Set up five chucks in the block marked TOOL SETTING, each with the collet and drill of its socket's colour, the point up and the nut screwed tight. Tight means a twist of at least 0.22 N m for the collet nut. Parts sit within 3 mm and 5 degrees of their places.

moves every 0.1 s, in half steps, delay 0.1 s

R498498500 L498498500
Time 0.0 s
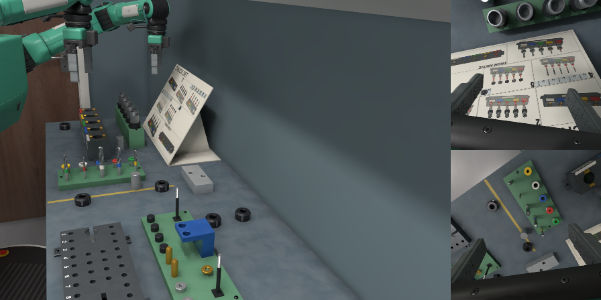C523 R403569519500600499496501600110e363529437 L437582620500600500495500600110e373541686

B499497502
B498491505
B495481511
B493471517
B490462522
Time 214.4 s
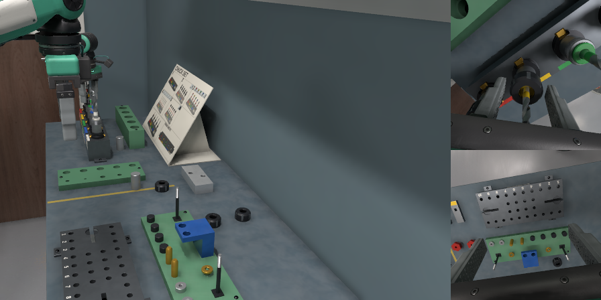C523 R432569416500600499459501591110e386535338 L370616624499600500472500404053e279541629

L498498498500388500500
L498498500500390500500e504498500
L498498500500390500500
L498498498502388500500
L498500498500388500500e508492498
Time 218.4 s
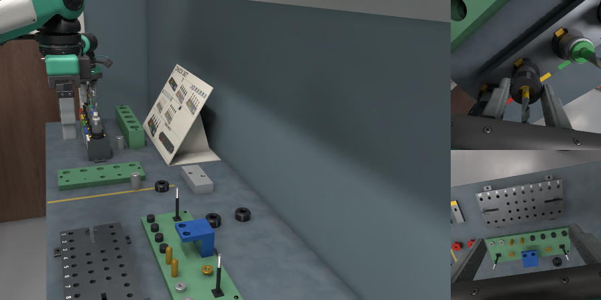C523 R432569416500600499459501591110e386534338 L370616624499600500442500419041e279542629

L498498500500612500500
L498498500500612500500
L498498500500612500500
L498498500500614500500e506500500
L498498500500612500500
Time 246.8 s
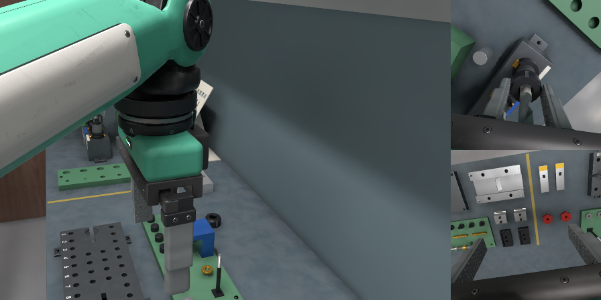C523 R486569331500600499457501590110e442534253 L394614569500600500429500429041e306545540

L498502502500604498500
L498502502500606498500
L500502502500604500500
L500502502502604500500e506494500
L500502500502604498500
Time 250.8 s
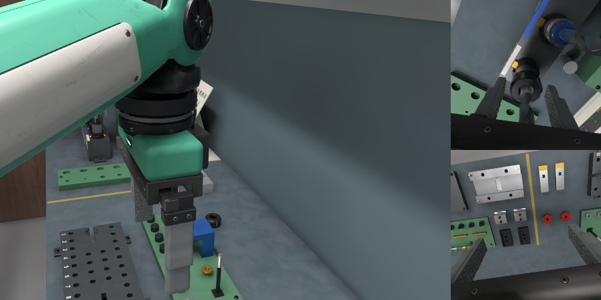C523 R486569331500600499457501590110e442534253 L393615569500600500563500577053e306545540

L498498498500396500500e506492500
L498498498500434500500
L500496500500476500500
hold
L498498498
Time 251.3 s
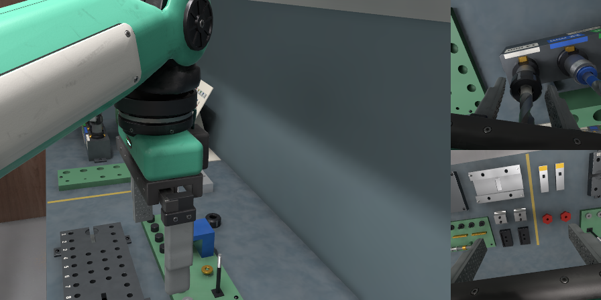C523 R486569331500600499457501590110e442534253 L393615569500600501498499600053e306544540

L498498498500500500460
L498498498500500500460
L498498498500500500460
L498498498500500500490
L498498498500508500490
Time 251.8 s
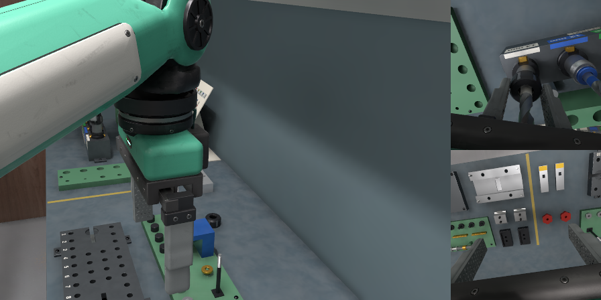C523 R486568331500600499457501590110e442534253 L393615569500600501498499600041e306544540

L498498498500546500490
L498498498500586500500
L498498498500606500500
L498498498500612500500
L498498498500612500500
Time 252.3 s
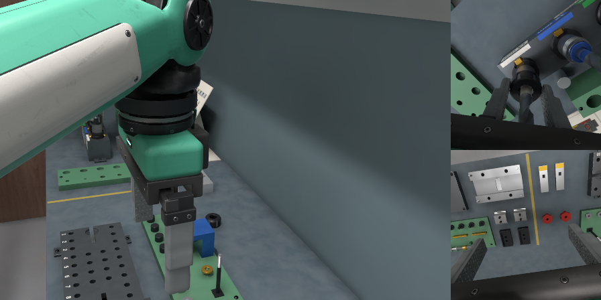C523 R486569331500600499457501590110e442534253 L393615569500600500548500588041e306545540

L498498498500612500500e506492500
L498498498500612500500
L498498498500612500500
L498498498500610500500
L498498498502610500500
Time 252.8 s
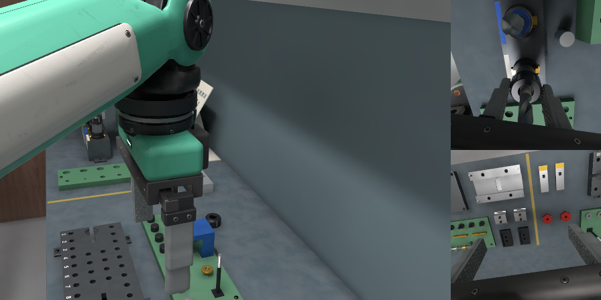C523 R486569331500600499457501590110e442534253 L393615569500600500600500503041e306544540

L498498498502612500500
L498498498500612500500e504496500
L498498498500612500500
L498498498500610500500
L498498498500610500500
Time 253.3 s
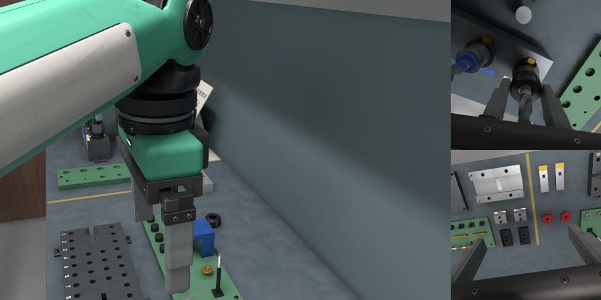C523 R486569331500600499457501590110e442534253 L393615569500600500546500411041e306545540

L498498498500610500500
L498498498500612500500e504496500
L496498498500612500500
L498498498500612500500
L498498498500612500500
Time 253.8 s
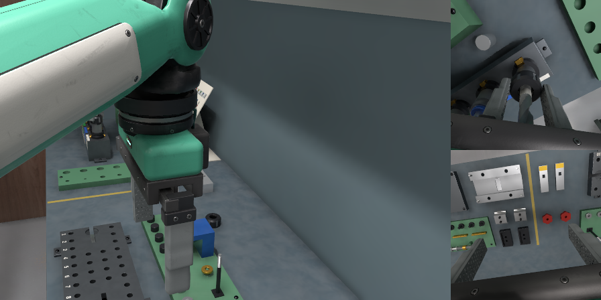C523 R486569331500600499457501590110e442534253 L393615569500600500449500414041e306545540

L498498500500614500500e504498500
L498498500500612500500
L498498500502612500500
L498498500502612498500e502498500
L498498500500612498500
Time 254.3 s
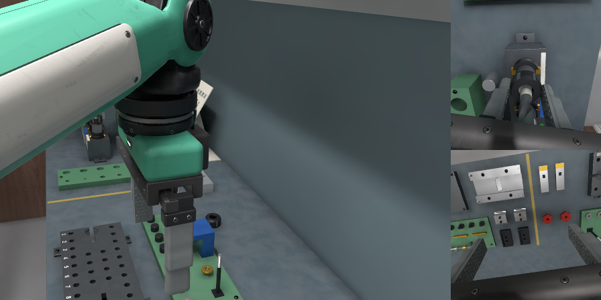C523 R486569331500600499457501590110e442534253 L393615569500600500400500500041e306545540

L498498500500610500500
L498498498500612500500
L498498498500604500500e504496500
L498498498500566498500
L498498498500526498500
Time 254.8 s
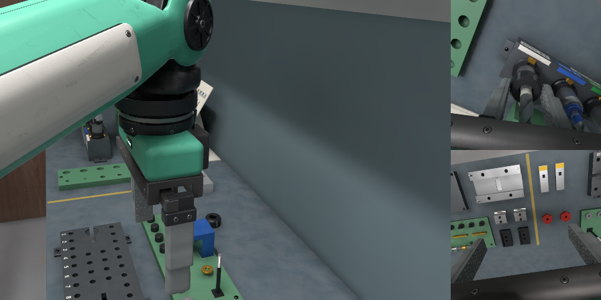C523 R486569331500600499457501590110e442534253 L393615569500600500438500579041e306545540

hold
L498498498500500500500
L498498498500500500512
hold
hold
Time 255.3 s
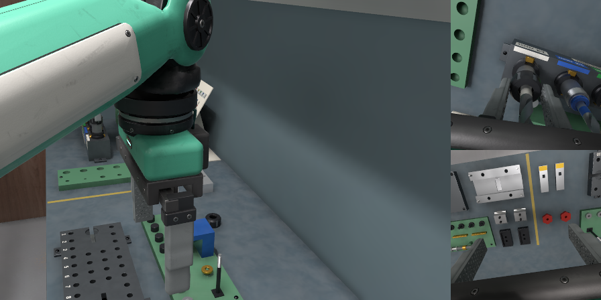C523 R486569331500600499457501590110e442534253 L393615569500600500448499585053e306545540

hold
L500498500500492500500
L500498500500454500500
L498498498500412500500
L498498498500394500500
